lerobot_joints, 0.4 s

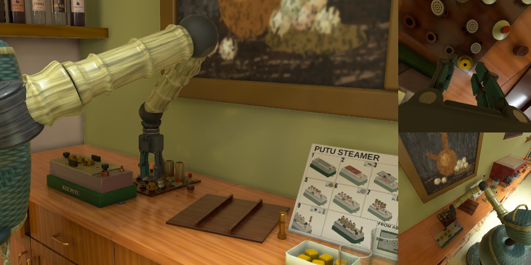R joints 113 15 51 102 -71 -56 51, 697 46 79, -1 0 -100, 37 -93 -1, 43. Torso joints 727. Base. Camera -324 -1175 536, 71 68 -19, 69 -72 1
{"j1.pos": 112.8, "j2.pos": 15.2, "j3.pos": 51.4, "j4.pos": 101.8, "j5.pos": -70.9, "j6.pos": -55.7, "j7.pos": 51.4, "grip.pos": 38, "t1.pos": 726.9, "forward.pos": 0.0, "left.pos": 0.0, "turn_left.pos": 0.0}

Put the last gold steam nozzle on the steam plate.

{"j1.pos": 112.3, "j2.pos": 14.8, "j3.pos": 50.7, "j4.pos": 101.6, "j5.pos": -71.3, "j6.pos": -54.9, "j7.pos": 51.6, "grip.pos": 38, "t1.pos": 727.0, "forward.pos": 0.0, "left.pos": 0.0, "turn_left.pos": 0.0}
